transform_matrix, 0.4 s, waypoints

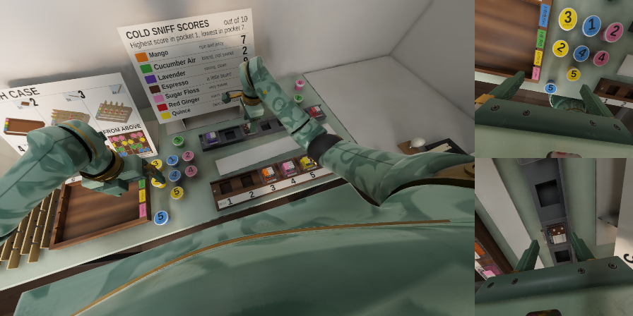R 509 -190 79, -1 0 -100, 100 0 -1, 60. L 342 201 142, 0 0 -100, 0 -100 0, 110. Base. Camera 128 -19 573, 44 -14 -89, -30 -95 0
right matrix: -0.005 1.000 -0.008 0.509 1.000 0.005 -0.004 -0.190 -0.004 -0.008 -1.000 0.079; gripper: 0.060
left matrix: 1.000 0.000 0.002 0.342 0.000 -1.000 -0.003 0.201 0.002 0.003 -1.000 0.142; gripper: 0.110
base: 0.000 0.000 0.000

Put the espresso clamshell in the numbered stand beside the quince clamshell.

right matrix: 0.002 1.000 0.004 0.515 1.000 -0.002 -0.002 -0.190 -0.002 0.004 -1.000 0.079
left matrix: 1.000 0.000 -0.001 0.341 0.000 -1.000 0.000 0.201 -0.001 0.000 -1.000 0.143
base: 0.000 0.000 -0.001
